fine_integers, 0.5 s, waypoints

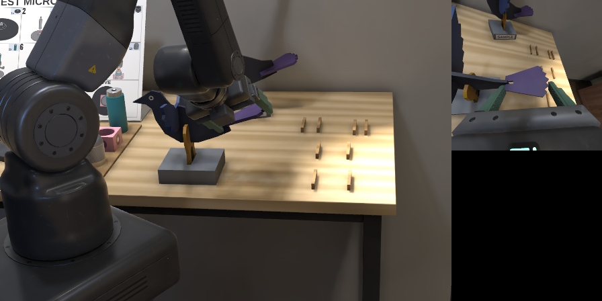R 493 26 127, 75 13 -64, 46 -80 38, 91. Base. Camera -458 -811 633, 67 62 -41, 66 -75 -6
49285,2565,12745,25635,9147,12478,9053,0,0,0

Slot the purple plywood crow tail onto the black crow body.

49057,3032,12356,25925,9277,12325,7700,-17,9,3
